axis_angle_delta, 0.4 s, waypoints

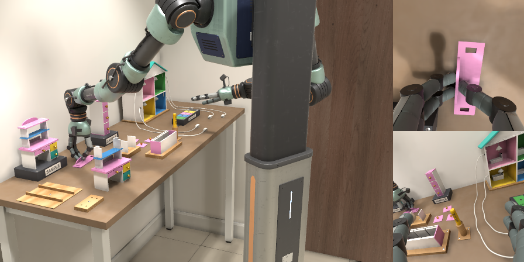R 528 -170 176, 73 64 -26, 57 -77 -28, 126, tips 0 -75 146, 12 74 147, -12 74 147. L 582 354 20, 1 0 -100, -81 -59 -1, 1, tips 0 7 145, 12 -11 147, -12 -11 146. Base. Camera -1060 985 682, 77 -55 -31, -58 -81 -1

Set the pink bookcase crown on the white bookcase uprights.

right position: 0.0 0.1 0.0
left position: -0.1 0.1 1.0; rotation: -0.47 -0.06 0.88 0.7; gripper: 0.0; thumb: 0.0 -1.4 -0.7; index: 0.0 1.2 -0.5; middle: 0.0 1.1 -0.5
base: 0.0 0.0 0.0
